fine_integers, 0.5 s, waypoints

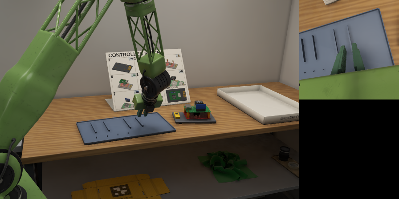R 720 217 874, 18 58 -80, 95 -30 0, 18. Base. Camera -63 -807 1402, 59 73 -33, 78 -62 2
71991,21667,87353,-21486,-15748,-7175,1805,0,0,0

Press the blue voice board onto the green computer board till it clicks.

72663,23071,82757,-21427,-15890,-7206,1805,-9,10,-1
